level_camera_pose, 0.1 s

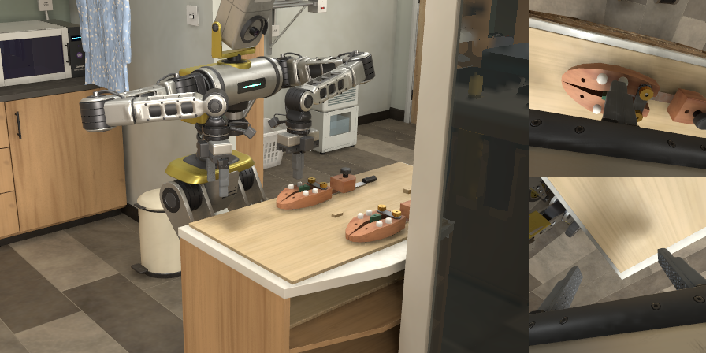R -116 603 1660, 0 100 0, 32 0 -95, 106. L 93 632 1823, 0 100 0, 79 0 62, 0. Base. Camera 712, 0 33 94, 100 -1 0
R471651665500600500532500405106 L523658706500600500579500562000 B500500500

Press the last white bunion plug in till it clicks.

L520659703500600500579500562000
